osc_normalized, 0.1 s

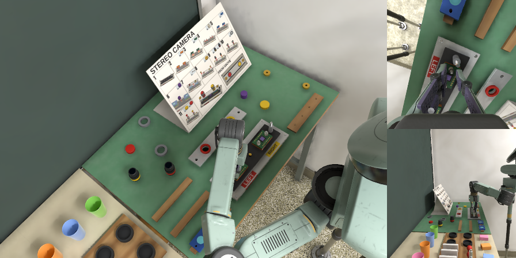R 536 -54 890, 0 0 -100, 99 10 0, 20. Base. Camera 323 447 2007, 30 -45 -84, -91 -40 -11

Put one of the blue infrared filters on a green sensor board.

[-0.004, 0.008, 0.090, 0.000, 0.001, -0.015, 0.67, 0.000, 0.000, 0.000]
